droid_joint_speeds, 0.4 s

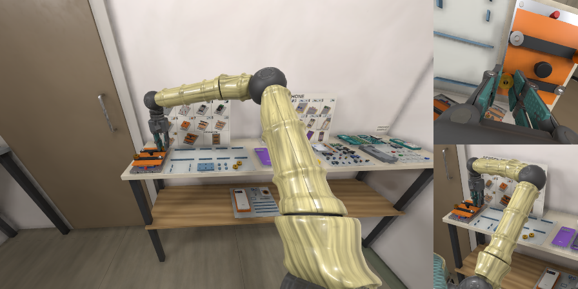R joints 129 31 50 85 -55 -78 72, 833 -199 64, 0 0 -100, 56 83 0, 23. Torso joints 409. Base. Head -35 28. Camera 125 -53 433, 72 -50 -48, -57 -82 0

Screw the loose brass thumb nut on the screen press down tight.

[0.18, -0.15, -0.34, 0.01, 0.27, 0.19, 1.88, 0.85, 0.001, 0.000, 0.000, 0.000, 0.00, 0.00]
